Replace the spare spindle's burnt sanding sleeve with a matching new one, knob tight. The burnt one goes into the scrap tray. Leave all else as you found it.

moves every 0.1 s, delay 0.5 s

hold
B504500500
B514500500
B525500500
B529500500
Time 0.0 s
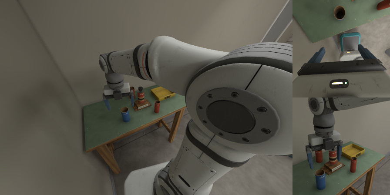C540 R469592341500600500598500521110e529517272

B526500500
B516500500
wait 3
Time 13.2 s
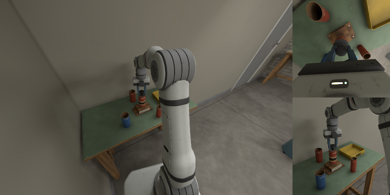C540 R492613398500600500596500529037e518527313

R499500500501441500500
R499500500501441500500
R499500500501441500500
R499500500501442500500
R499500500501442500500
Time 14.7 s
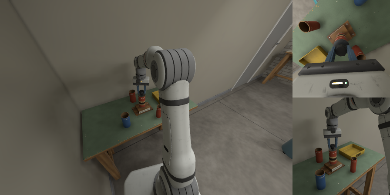C540 R492613398500600500400500498037e518527313

R499500500500524501500
R500500500500534501500
R501500500500546500500
R500500500500554500500
R500500500500557500500
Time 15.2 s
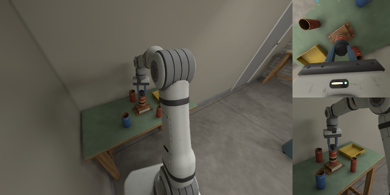C540 R492613398500600500400500505046e518527313

R500499499500558500500
R500499499500559500500
R500500500500559500500
R501500500500558500500
R500500500499558501500
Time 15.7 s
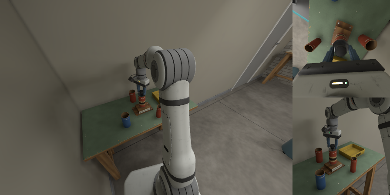C540 R492613398500600500435500576047e518527313

R500500500500558501500
R500500500500559500500
R500500500500559500500
R500499500500559501500
R500500500500558501500
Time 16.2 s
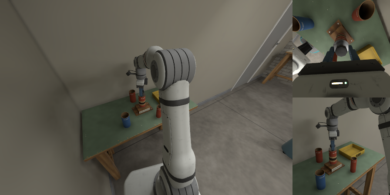C540 R492613398500600500533500594047e518527312

R500500500499558500500
R500500500499558500500
R500500500500559500500
R500499499500559501500
R500499499500558501500
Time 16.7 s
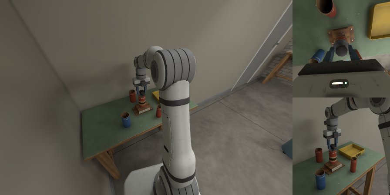C540 R492613398500600500598500518047e518527312

R500500500500558500500
R500500500500559500500
R500500500500559500500
R501500500500558500500
R500500500500558500500
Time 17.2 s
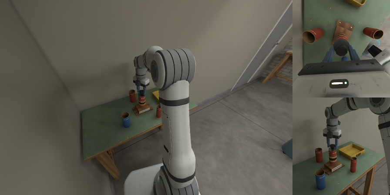C540 R492613398500600500565500424047e518527312

R500500500500557501500
R500499500500550501500
R500499500500541500500
R500500500500530500500
R500500500500519500460
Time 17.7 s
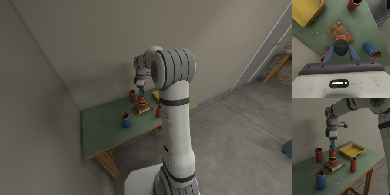C540 R492613398500600500468500405047e518527313

R500500500500506500460
R500500500500492500460
R500500499500471500460
R500500499500453500500
R500500499500444500500
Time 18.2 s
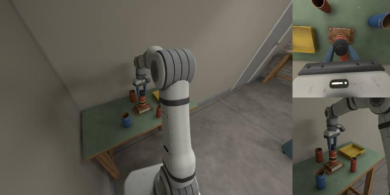C540 R493613398500600500416500445047e518527313

R500500500500442500500
R500500500500441500500
R500500500501441500500
R500500500501441500500
R500500500501441500500
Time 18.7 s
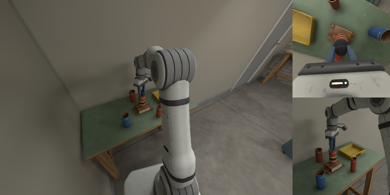C540 R492613398500600500458500409037e518527312

R500500500501442500500
R500500500501442500500
R500500500501441500500
R500500501501441500500
R499500501501441500500
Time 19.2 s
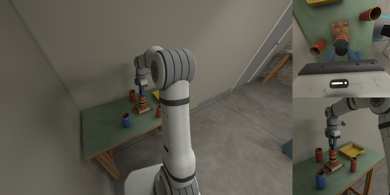C540 R492613398500600499558500418037e518527313

R499500501501442500500
R499500501500442500500
R499500501500441500500
R499500501501441500500
R499500500501441500500
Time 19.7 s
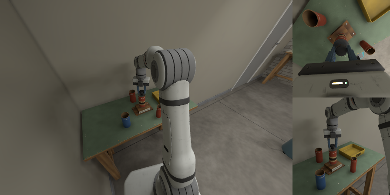C540 R493612398500600500600500509037e518527313

R499500500501442500500
R499500500501442500500
R499500500501441500500
R499500500501441500500
R499500500501441500500
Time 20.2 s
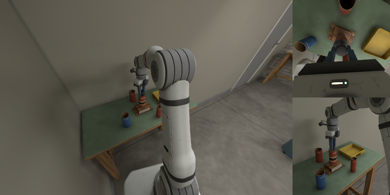C540 R493612398500600500543501591037e518527313

R499500500501442500500
R499500500501442500500
R499500500501443500500
R499500499500450500500
R499500499500460500500
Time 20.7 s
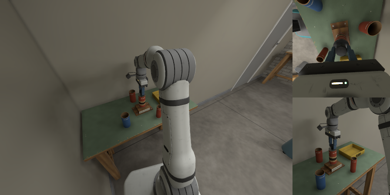C540 R493612398500600499443501582037e518527313

R499500499500477500500
R499500499500491500500
hold
hold
R500500500500500500500
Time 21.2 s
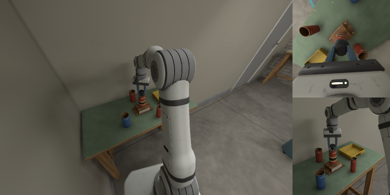C540 R493612398500600500400500505037e518527312

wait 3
R499500500500507500510
R499500500500514500500
R499500500500524500500
R500500499500534501500
R501500499500545501500
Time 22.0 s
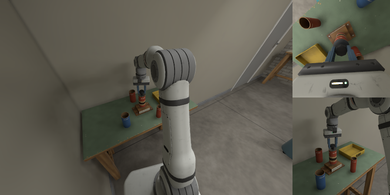C540 R493612398500600500400500496037e518527313

R501499500500553500500
R500499500500557500500
R499500500500558500500
R500500500500559500500
R500500500499559500500
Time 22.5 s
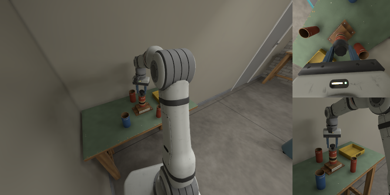C540 R492612398500600500407500536047e518527312

R500500500500558501500
R500500500500558501500
R501499500500559500500
R500500500499559500500
R500500500500558500500
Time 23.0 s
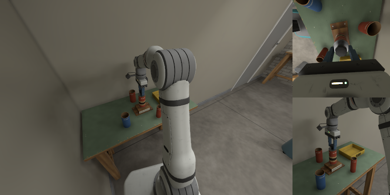C540 R492612398500600500482500598047e518527313

R500500499500558500500
R500500499500559501500
R500500500500559501500
R500500500500558500500
R500499500500558500500
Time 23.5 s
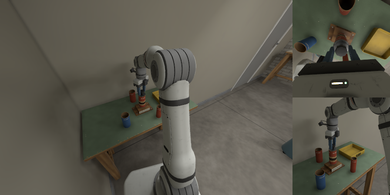C540 R492612398500600500576500565047e518527312

R500500500500559501500
R500500500500559501500
R500500500499558501500
R500499500499558500500
R501500500500559500500
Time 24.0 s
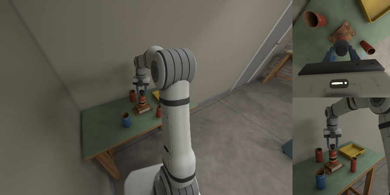C540 R492612398500600500595500467047e518527312

R500500500500559500500
R500500500500558500500
R500500500500557500500
R500500500500550500500
R500499499500541500500
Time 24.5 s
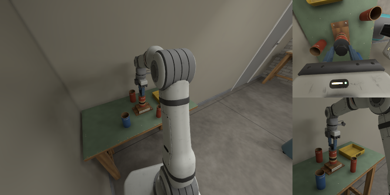C540 R492612398500600499519499402047e518527313

R500499500500529500500
R500500500500519500460
R500500500500506500460
R500500500500493500460
R500500500500471500490
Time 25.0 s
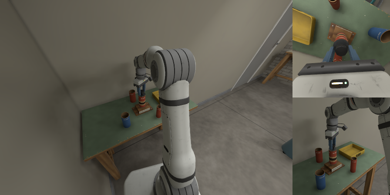C540 R492612398500600500430500429047e518527313

R500500500500453500490
R500500500500443500490
R500500500500442500500
R500500500500441500500
R500500500501441500500
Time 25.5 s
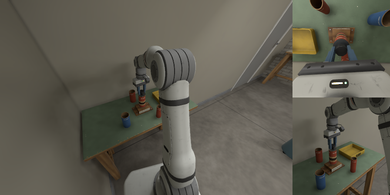C540 R492612398500600500421500439037e518527313

R500500500501441500500
R500500500501442500500
R500500501501442500500
R500500501501441500500
R500500501501441500500
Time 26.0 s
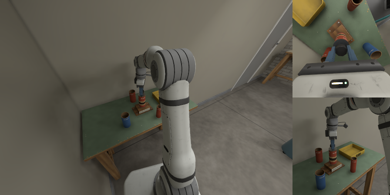C540 R492612398500600499509499400037e518527313

R500500501501442500500
R499500501501442500500
R499499501501441500500
R499499501500441500500
R499500501500441500500
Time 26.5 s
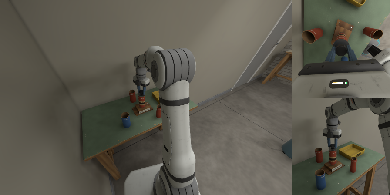C540 R493612398500600499595500468037e518527313

R499500501501441500500
R499500501501442500500
R498499501501442500500
R498499501501441500500
R498499500501441500500
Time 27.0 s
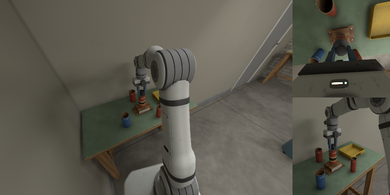C540 R493612398500600499582500557037e518527313

R498500500501441500500
R498500500501441500500
R498499500501442500500
R498499500501442500500
R499500500500443500500
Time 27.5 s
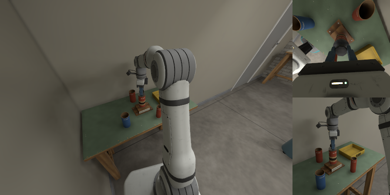C540 R493612398500600499492501600037e518527313

R499500500500450500500
R499500499500460500500
R499500499500477500500
R499500499500491500500
hold
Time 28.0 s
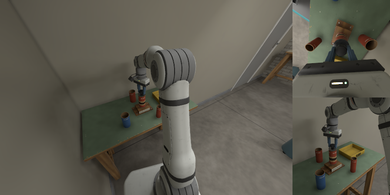C540 R493612398500600500410501543037e518527313

hold
R499500499500506501510
R499500499500514501500
R499500499500527500500
R500499500500539500500
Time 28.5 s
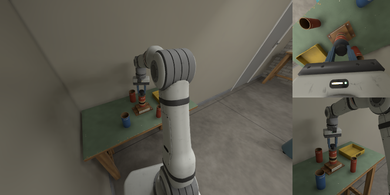C540 R493612398500600500400500497037e518527312

R500499500500549501500
R500500500500555501500
R500500500500558500500
R500500500500558500500
R500500500500558500500
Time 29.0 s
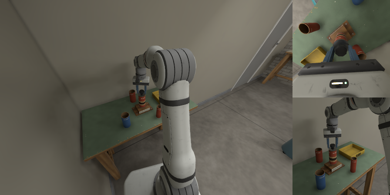C540 R492612398500600500403500523047e518527312

R500500500500559501500
R500500500500559501500
R500500500499558500500
R500499500499558500500
R500500500500559500500
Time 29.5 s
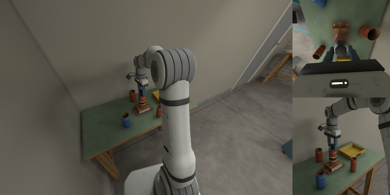C540 R492612398500600500466500594047e518527312

R500500499500559500500
R500499499500558501500
R500500500500558501500
R501500500500559500500
R500500500500559500500
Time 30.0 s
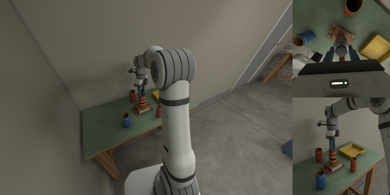C540 R492612398500600500564500577047e518527312

R500500500500558501500
R500500500500558501500
R500499500499559500500
R500499500499559500500
R500500500500557500500
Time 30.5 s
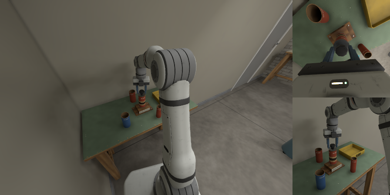C540 R492612398500600500598500483047e518527312

R500500500500552500500
R500500500500546500500
R500500500500533500500
R500500499500520500460
R500499499500506500460
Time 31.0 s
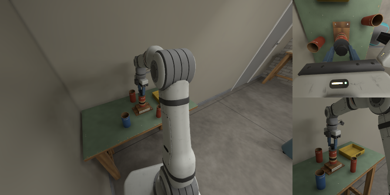C540 R492612398500600499534499406047e518527312

R500500500500493500460
R500499500501472500460
R500500500501453500490
R500499500500443500490
R500499500500441500490
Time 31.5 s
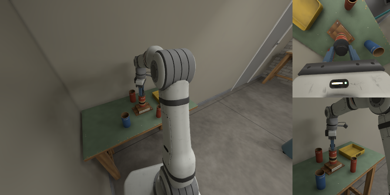C540 R492612398500600499474499403047e518527313

R500499501501441500500
R500499501500442500500
R500499501500442500500
R500499501501441500500
R500499501501441500500
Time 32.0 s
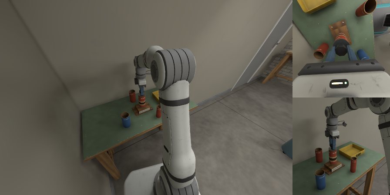C540 R492612398500600500540500409037e518527312

R499499501501441500500
R499498501500442500500
R499498501501442500500
R499498501501441500500
R499498501501441500500
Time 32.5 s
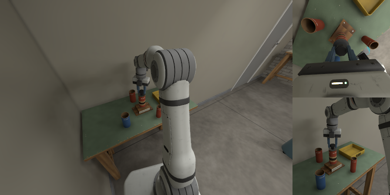C540 R493612397500600500599500489037e518527312

R498498501501441500500
R498498501501442500500
R498498501501442500500
R498498500501441500500
R499498500501441500500
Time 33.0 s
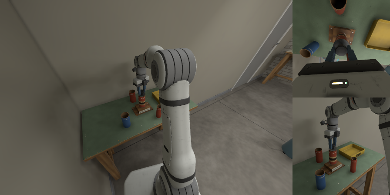C540 R493612398500600499559501580037e518527312

R499498500500441500500
R499498500500442500500
R499499500500442500500
R499499500500445500500
R499499500500452500500
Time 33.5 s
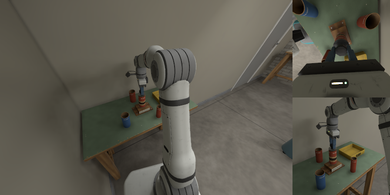C540 R493612398500600500460500592037e518527312

R500499499500470500500
hold
R500500500500498501500
hold
R500500500500500500500
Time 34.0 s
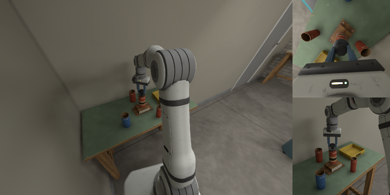C540 R492611398500600500400501508037e518527312

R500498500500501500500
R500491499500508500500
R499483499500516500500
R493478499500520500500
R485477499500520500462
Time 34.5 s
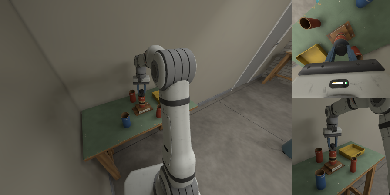C540 R492611398500600500400500497037e518527312

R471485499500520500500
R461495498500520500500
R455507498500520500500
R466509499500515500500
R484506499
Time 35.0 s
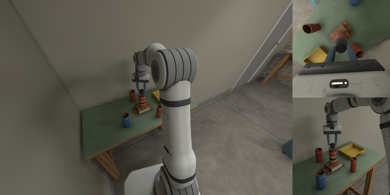C540 R491604398500600500402500519038e517526311

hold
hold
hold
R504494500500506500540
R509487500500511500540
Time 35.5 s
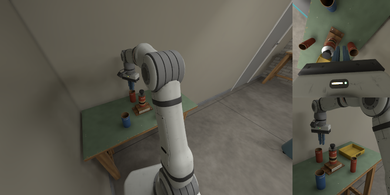C540 R473604397500600500413500548000e511529313

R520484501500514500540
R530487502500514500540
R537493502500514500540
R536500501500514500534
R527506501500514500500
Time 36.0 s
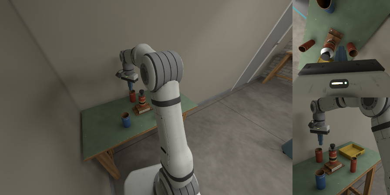C540 R475602397500600500417500555008e512528313

R516510501500513500500
R507508501500508500500
hold
hold
hold
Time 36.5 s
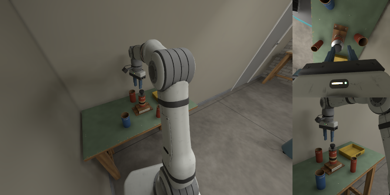C540 R490599398500600500431500573049e518526310

R500506500500501500490
R500513500
R500519500500501500500
R500520499500501500500
R500517499500501500500
